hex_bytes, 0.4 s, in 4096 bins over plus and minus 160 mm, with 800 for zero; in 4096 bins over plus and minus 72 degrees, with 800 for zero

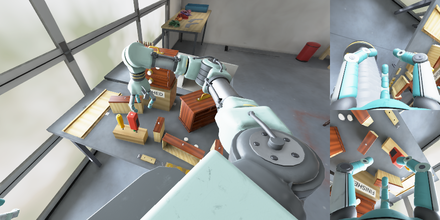R -112 456 454, -3 100 -6, -100 -3 6, 62, tips 0 -39 147, 33 19 147, -34 19 147. L -449 461 38, -7 95 30, -55 -29 78, 43, tips 0 30 147, 26 -15 147, -26 -15 147. Base. Head -40 47. Camera 1511, 0 73 68, 100 0 0

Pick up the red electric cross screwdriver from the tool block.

8BA99E8DF8137CD8D68F9800800800800800800800800800805800801800800800B23800800800800800800800800800800800800800800
